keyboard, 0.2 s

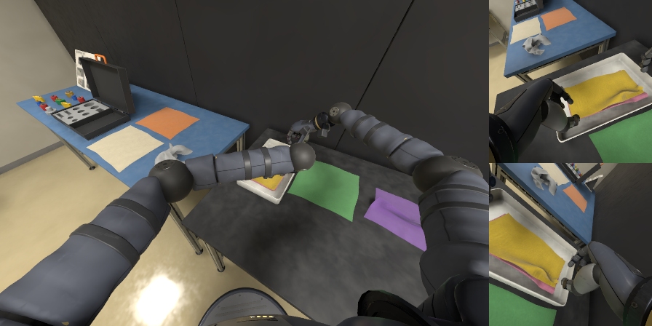R 229 473 581, -2 99 11, -84 -8 54, 15, tips 15 26 124, 15 68 125, 6 43 74, -10 40 66, -21 39 59. L 122 474 410, 32 92 24, 84 -16 -53, 14, tips 15 -26 124, 15 -67 126, 6 -43 74, -10 -40 66, -22 -39 60. Base. Head -8 46. Camera 580, 0 72 70, 100 0 0

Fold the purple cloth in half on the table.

R> w1 l1 x1 L> r1
